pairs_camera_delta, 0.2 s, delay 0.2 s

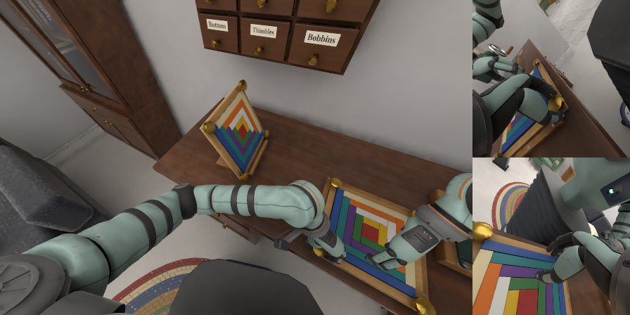R 334 218 361, 5 59 81, -88 42 -25, 41, tips 13 12 104, 20 66 105, 6 66 105. L 216 238 410, 9 60 80, -86 -36 37, 33, tips 12 -18 104, 21 -63 105, 5 -63 106. Base. Head 11 41. Camera 516, -5 -58 -81

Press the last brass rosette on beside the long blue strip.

R: position x=+0 y=+0 z=+0 thumb thumb_x=+0 thumb_y=+0 thumb_z=+0 index index_x=+0 index_y=+0 index_z=+0 middle middle_x=+0 middle_y=+0 middle_z=+0 | L: position x=+0 y=+0 z=+0 grip=+8 thumb thumb_x=+0 thumb_y=+4 thumb_z=+0 index index_x=+0 index_y=-4 index_z=+0 middle middle_x=+0 middle_y=-4 middle_z=+0 | base forward=+0 left=+0 turn_left=+0.0
